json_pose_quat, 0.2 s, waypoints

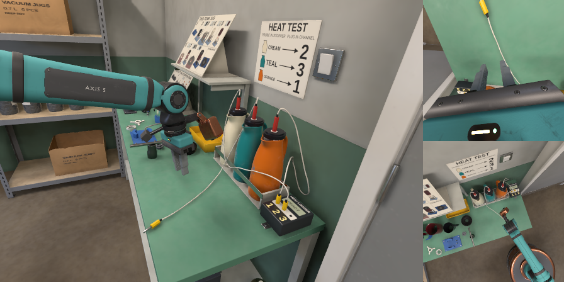R 704 -168 161, 6 -14 -99, 19 97 -13, 29. Camera 284 -610 552, 71 56 -43, 64 -77 5
{"arm": {"position": [0.704, -0.168, 0.161], "rotation": [0.038, 0.095, 0.992, -0.068], "gripper": 0.029}}

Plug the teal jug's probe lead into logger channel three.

{"arm": {"position": [0.651, -0.168, 0.134], "rotation": [-0.066, 0.054, 0.996, -0.038]}}
